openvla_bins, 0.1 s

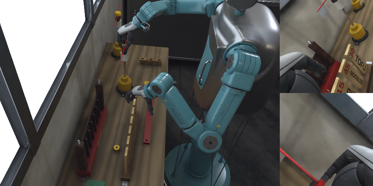R -79 -238 1382, -8 76 65, -99 -13 3, 3, tips 16 34 124, 16 60 125, 7 45 63. L 3 56 1177, -4 74 68, 76 46 -46, 96, tips 15 12 123, 21 -106 124, 4 -106 125. Base. Camera 1065, 4 -74 -68

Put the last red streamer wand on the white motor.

128 130 130 128 128 128 0 128 128 128 128 128 128 128 128 128 128 128 128 128 128 128 255 128 128 128 128 128 128 128 128 128 128 128 128
